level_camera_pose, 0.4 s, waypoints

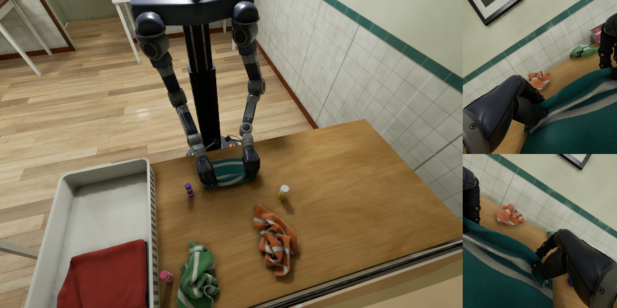R -91 898 490, 32 81 -50, 21 -57 -79, 5, tips 18 31 124, 21 51 126, 9 51 128, -13 47 122, -28 49 109. L 71 897 532, -2 81 -59, -21 57 79, 5, tips 15 -30 124, 21 -50 126, 2 -49 127, -13 -48 122, -28 -49 109. Base. Camera 1733, -1 80 59, 100 1 0
R477724372532581450521443421005t500500500i500500500m500500500r500500500l500500500 L518724383498581441479557579005t500500500i500500500m500500500r500500500l500500500 B500500500

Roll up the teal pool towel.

R476726376533575443520435427000t500531487i498479490m497487493r500499500 L517726388500575434480565574001t503468487i498519492m503510494r500501500
